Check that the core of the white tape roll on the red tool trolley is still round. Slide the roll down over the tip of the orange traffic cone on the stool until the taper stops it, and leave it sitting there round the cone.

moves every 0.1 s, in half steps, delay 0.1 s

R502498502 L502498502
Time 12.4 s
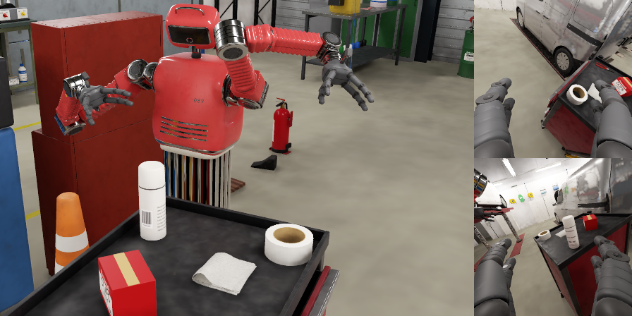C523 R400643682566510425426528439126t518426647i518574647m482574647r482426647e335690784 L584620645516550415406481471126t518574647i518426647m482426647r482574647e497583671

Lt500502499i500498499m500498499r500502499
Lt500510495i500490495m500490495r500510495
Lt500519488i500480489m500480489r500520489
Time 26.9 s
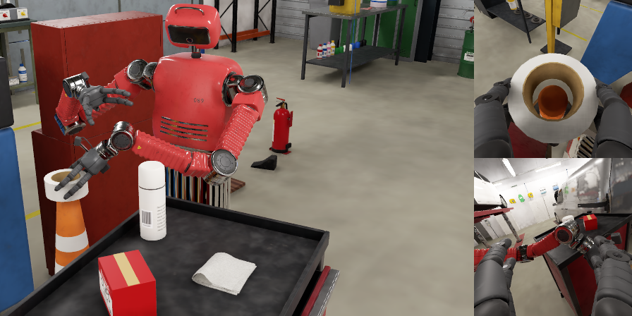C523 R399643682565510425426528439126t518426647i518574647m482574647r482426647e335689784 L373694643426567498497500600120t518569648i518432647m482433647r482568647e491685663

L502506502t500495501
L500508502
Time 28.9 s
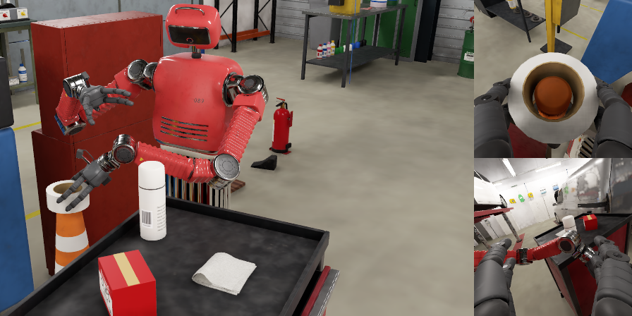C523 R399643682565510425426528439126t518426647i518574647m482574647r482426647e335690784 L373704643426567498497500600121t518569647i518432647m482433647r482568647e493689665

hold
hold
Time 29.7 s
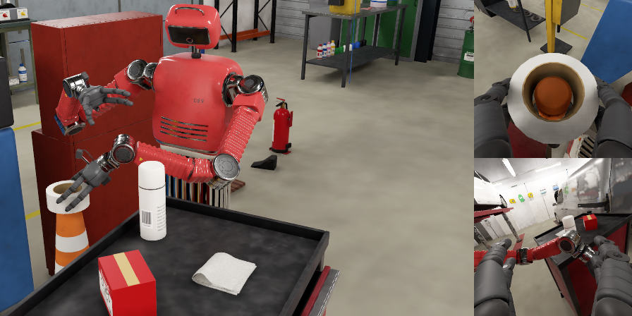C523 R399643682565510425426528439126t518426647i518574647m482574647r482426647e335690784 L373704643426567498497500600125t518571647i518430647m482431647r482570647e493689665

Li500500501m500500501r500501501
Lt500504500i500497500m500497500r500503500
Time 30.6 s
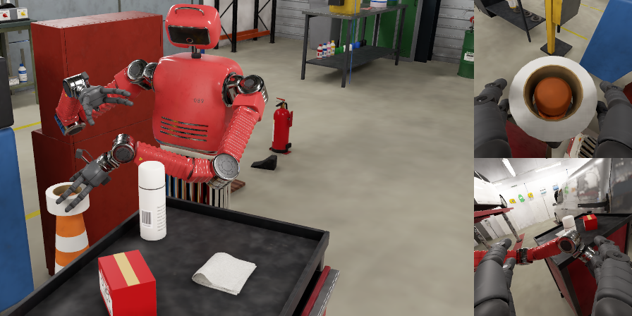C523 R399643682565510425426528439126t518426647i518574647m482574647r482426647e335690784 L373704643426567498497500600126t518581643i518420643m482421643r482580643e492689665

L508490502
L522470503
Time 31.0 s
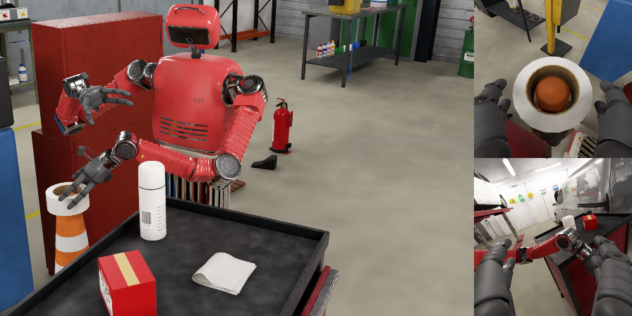C523 R399643682566510425426528439126t518426647i518574647m482574647r482426647e335690784 L377698643426567498497501600126t518581643i518420643m482421643r482580643e496688663

L569426504
L573424504
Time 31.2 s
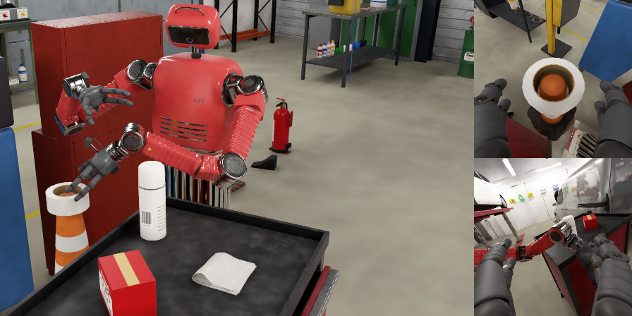C523 R399643682566510425426528439126t518426647i518574647m482574647r482426647e335690784 L385690643426567497497501600126t518581643i518420643m482421643r482580643e501687661

L571428504
L561440504
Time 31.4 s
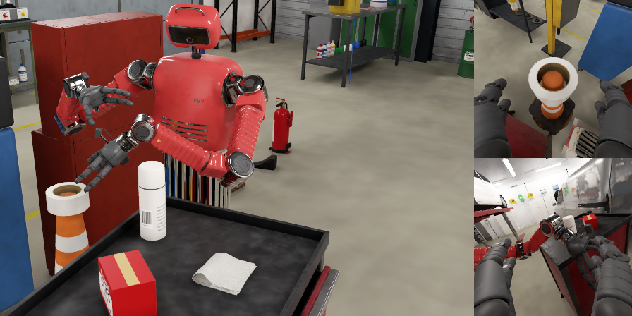C523 R399643682566510425426528439126t518426647i518574647m482574647r482426647e335690784 L393682644426567497497501600126t518581643i518420643m482421643r482580643e506685659

L542460504
L522478503
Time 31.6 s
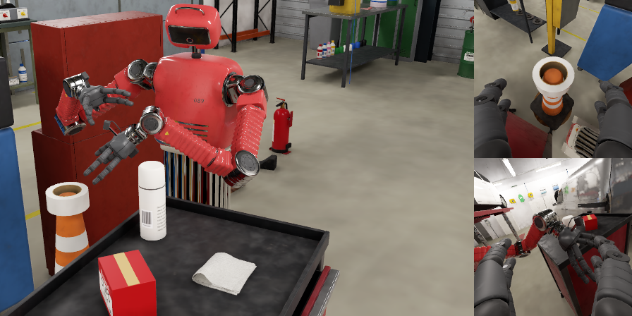C523 R400643682566510425426528439126t518426647i518574647m482574647r482426647e335690784 L397678644426567498497501600126t518581643i518420643m482421643r482580643e509683658

hold
hold
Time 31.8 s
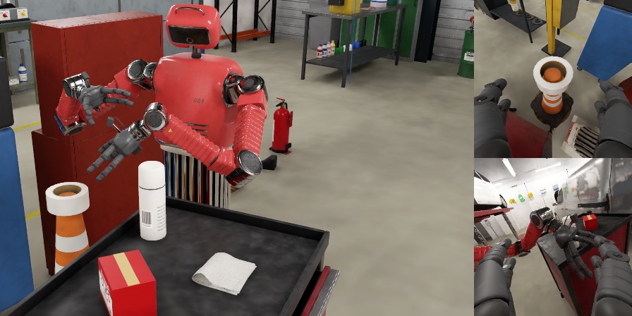C523 R400643682566510425426528439126t518426647i518574647m482574647r482426647e335690784 L398677644426567498497500600126t518581643i518420643m482420643r482580643e509683657

hold
hold
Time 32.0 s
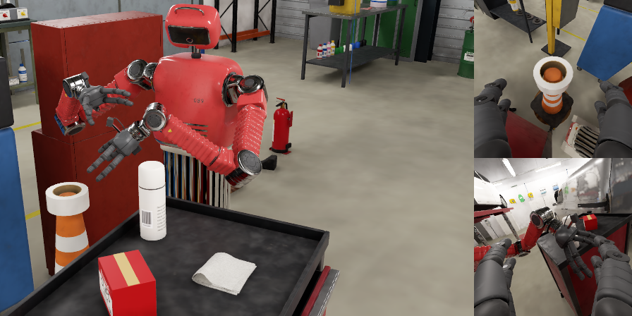C523 R399643682566510425426528439126t518426647i518574647m482574647r482426647e335690784 L398677644426567498497500600126t518581643i518420643m482420643r482580643e509683657

hold
hold
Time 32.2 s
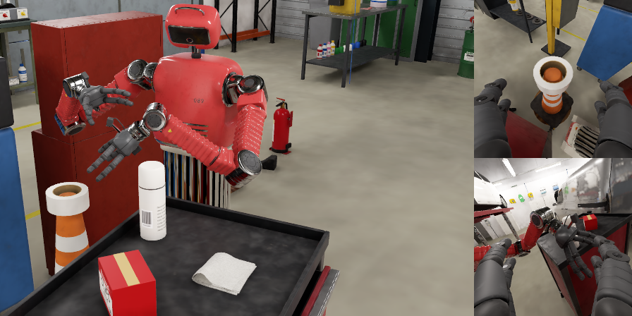C523 R400643682565510425426528439126t518426647i518574647m482574647r482426647e335690784 L398677644426567498497500600126t518581643i518420643m482420643r482580643e509683657

hold
hold
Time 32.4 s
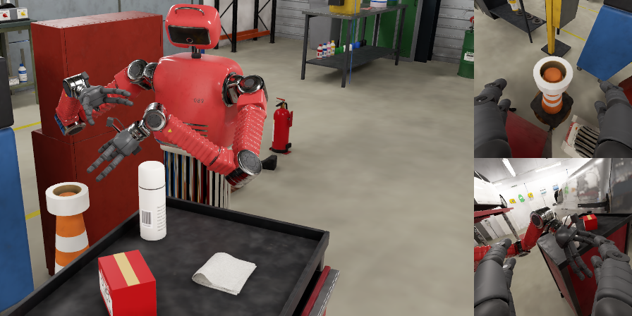C523 R399643682565510425426528439126t518426647i518574647m482574647r482426647e335690784 L398677644426567498497500600126t518581643i518420643m482420643r482580643e509683657

hold
hold
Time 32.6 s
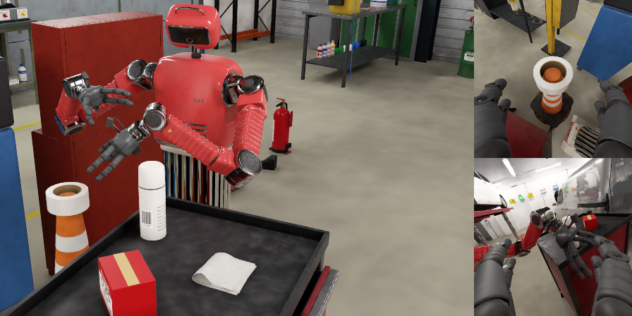C523 R399643682565510425426528439126t518426647i518574647m482574647r482426647e335690784 L398677644426567498497500600126t518581643i518420643m482420643r482580643e509683657

hold
hold
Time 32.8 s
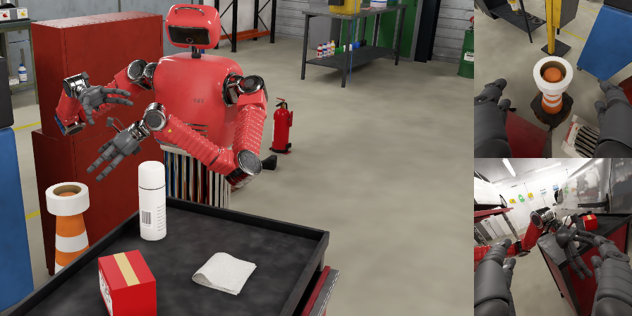C523 R399643682565510425426528439126t518426647i518574647m482574647r482426647e335690784 L398677644426567498497500600126t518581643i518420643m482420643r482580643e509683657

hold
hold
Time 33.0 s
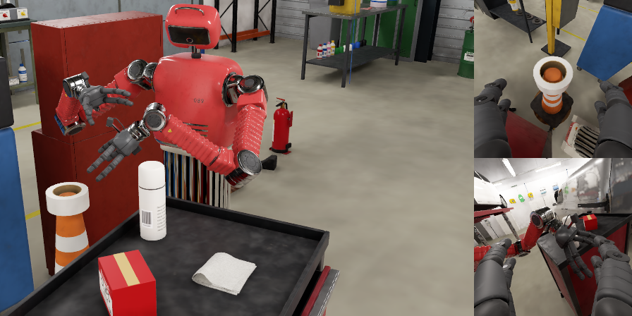C523 R399643682565510425426528439126t518426647i518574647m482574647r482426647e335690784 L398677644426567498497500600126t518581643i518420643m482420643r482580643e509683657

hold
hold
